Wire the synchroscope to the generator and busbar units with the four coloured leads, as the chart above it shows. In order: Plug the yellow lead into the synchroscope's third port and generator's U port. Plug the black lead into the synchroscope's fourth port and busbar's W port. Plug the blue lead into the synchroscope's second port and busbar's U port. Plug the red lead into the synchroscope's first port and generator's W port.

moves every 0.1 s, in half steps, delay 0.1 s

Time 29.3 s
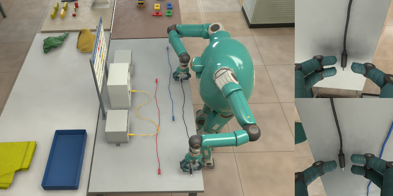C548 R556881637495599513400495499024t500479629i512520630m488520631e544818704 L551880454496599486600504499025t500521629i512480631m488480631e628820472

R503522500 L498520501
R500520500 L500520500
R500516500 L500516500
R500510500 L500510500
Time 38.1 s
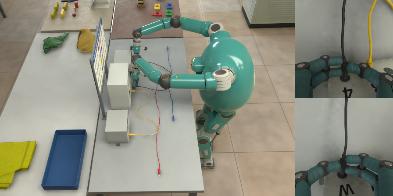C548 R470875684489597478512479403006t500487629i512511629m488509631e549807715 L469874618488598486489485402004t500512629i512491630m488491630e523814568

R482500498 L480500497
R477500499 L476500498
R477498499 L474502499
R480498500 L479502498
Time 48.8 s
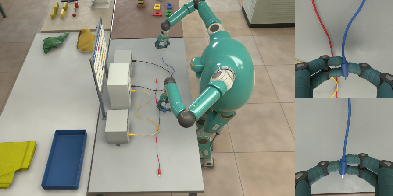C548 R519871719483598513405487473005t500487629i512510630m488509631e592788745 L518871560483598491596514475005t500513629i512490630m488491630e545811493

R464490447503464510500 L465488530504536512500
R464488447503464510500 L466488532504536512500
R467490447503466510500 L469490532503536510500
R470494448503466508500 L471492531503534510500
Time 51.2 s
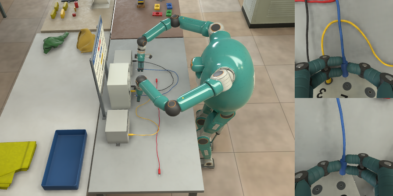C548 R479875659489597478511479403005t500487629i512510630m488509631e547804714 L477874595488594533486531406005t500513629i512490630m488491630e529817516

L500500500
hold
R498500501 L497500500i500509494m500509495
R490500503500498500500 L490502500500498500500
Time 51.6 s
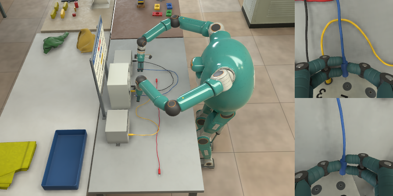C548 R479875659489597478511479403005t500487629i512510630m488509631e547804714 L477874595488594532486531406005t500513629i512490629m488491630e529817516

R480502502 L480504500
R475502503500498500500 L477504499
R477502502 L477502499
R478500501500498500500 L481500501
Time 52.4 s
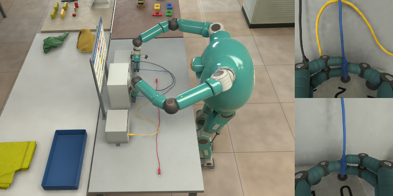C548 R472875659490597477514479403005t500487629i512510630m488509631e544806707 L470874595488594532487531406005t500513629i512490629m488491630e527818521

Rt500513492i500489493m500488494 Lt500487492i500511493m500511494
Rt500514491i500487492m500487493 Lt500486491i500512492m500512493
Rt500515490 Lt500485491i500513492m500513493
R496500501i500487491 L494500499
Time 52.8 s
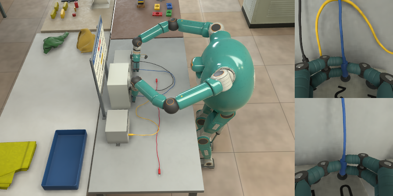C548 R471875659489597477513479403005t500487629i512510629m488509631e543806707 L470874595487594532487531406005t500513629i512490629m488491630e527818521

R491500501 L490500500
R486500501500498500500 L487500499
R483500500 L483500500
R480498500 L479500498
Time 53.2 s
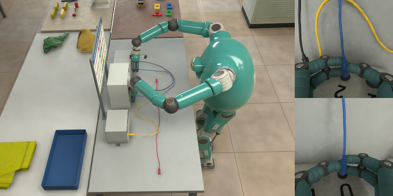C548 R470875659490597477514479403005t500487629i512510629m488509631e543807705 L469874595488594532487531406005t500513629i512490629m488491630e527818522

R476500500 L476502498
R476500500 L474502499
R478498501
Ri500488493m500486491 L480500500500498503500t500485490i500512494m500514492
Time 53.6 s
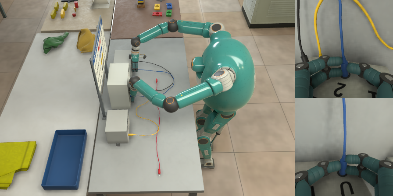C548 R469875659490597478514479403005t500487629i512510629m488509631e542807703 L468874595488594532487531406005t500513629i512490629m488491630e526818523

hold
hold
R486498501 L486500498
R493498500 L492500499
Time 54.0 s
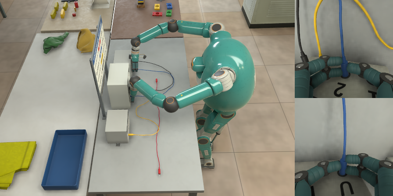C548 R469875659490597478514479403005t500487629i512510629m488509630e542807704 L468874595487594532487530406005t500513629i512490629m488491630e526818523

R497498500 L497502500e502492496
R502498499 L502500499
L502500499
R500500500
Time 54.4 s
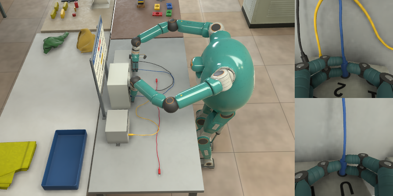C548 R469875659489597477514479403005t500487629i512510629m488509630e543807705 L468874595486594532487530406005t500513629i512490630m488491631e527817522

Lt500488492i500509495m500511493
Lt500489493i500507496m500510494
Rt500511493i500492495m500490494 Lt500492495i500506497m500508496
Rt500504498i500497499m500496499 L499502498t500497499i500502499m500503499
R497500500t500499500i500501500m500501500 Lt500501500i500499500m500499500
R497500500t500498500i500502500m500502500 L497502500t500502500i500498500m500498500
Rt500497499i500503499m500503499 Lt500503500i500498500m500497500
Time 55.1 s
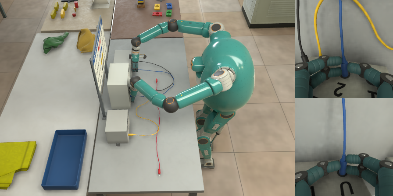C548 R469875659490597477514479403009t500485629i512512630m488510631e543807705 L468874595486594532487530406009t500515629i512488630m488489631e527817522

Rt500496500i500504500m500504500 Lt500504500i500497500m500496500
R500498500t500492501i500508500m500509500 L500498500t500508500i500492500m500490499
R507490503500502500500t500495501 L505492494t500505500i500491500
R514482502500504500500 L514482485500496500500i500494501m500495500
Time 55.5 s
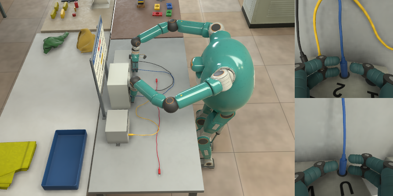C548 R469875659489597477514479403022t500479629i512518630m488518631e543806706 L468874594487594532487530406022t500521629i512482630m488481630e527816521

R524472502501512502500i500501501e515472531 L525470470500488500500i500498501
R532466499502520503500t500501500i500500501e521464539 L534464451500482500500
R538466495502528506500e525466541 L536466430498474501500i500501500
R537472490500532507500e524470537 L536472417498468501500
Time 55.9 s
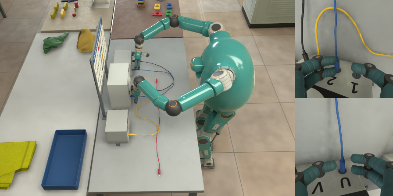C548 R476868659484597481501480402024t500479629i512520631m488520631e547800713 L474867584482594529500530405025t500522629i512479631m488480631e532812509

R535478487499534506500 L536476410500466503500
R532484487499536506500 L533482405498466501500
R528486485497538507500 L530484405498464501500
R528490485497538507500 L529488403497464502500
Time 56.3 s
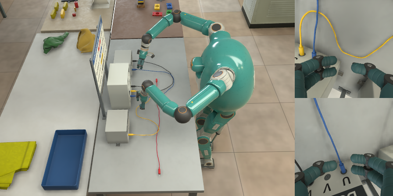C548 R483864657474596485476479405024t500479629i512520631m488520631e551795718 L482863564473594522524529407025t500522629i512480631m488480631e544806493

R529494482498536504500 L528492401497466502500
R527494483498536501500 L526494400497466502500e563458450
R524498482497538500500 L526498400497464500500
R524500482497538500500 L526498400496464498500
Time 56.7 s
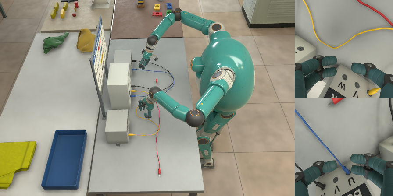C548 R489863653470595492452477416024t500479629i512520631m488520631e551794718 L488862542467594512547528416025t500522629i512480631m488480631e558798481

R523500481497536500500 L524498399496464498500
R525502480496536498500e490494483 L524502396496464498500
R524506478496536495500 L524506396496464498500
R522506479498536494500 L522506398496466495500
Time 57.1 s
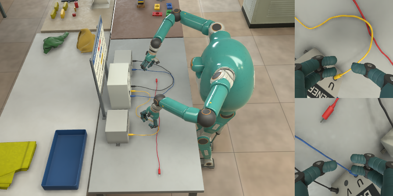C548 R494863649470595498430476432024t500479629i512520631m488520631e549793715 L493862520466594501568525432025t500522629i512480631m488480631e571790476

R522512479499536491500 L522510398497466492500
R520510480499536491500 L521508399498466494500
R520512480499536491500 L521512399499466491500
R520514480499536491500 L521514399500466490500
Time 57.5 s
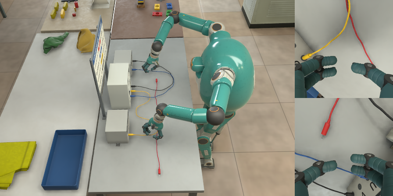C548 R499866645477597504413481454024t500479629i512520631m488520631e545795710 L498864498472596492585520451025t500522629i512480631m488480631e579784474

R519516479500534490500 L520518397501466487500
R519518479502534489500 L520520397501466487500
R519522479503532490500 L520524402502468486500
R519526482503530490500e485510469 L519524407503470488500
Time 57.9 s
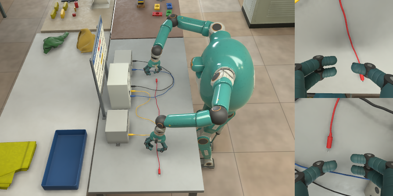C548 R504870641486599510403489477024t500479629i512520631m488520631e542798704 L503868476484598488596512474025t500522629i512480631m488480631e581784473

R517526486503526490500 L517526421502474489500
R513522488503522493500 L514524433501480492500
R512524489501516494500 L512526445501484494500
R511526492502512496500 L513528449501486494500
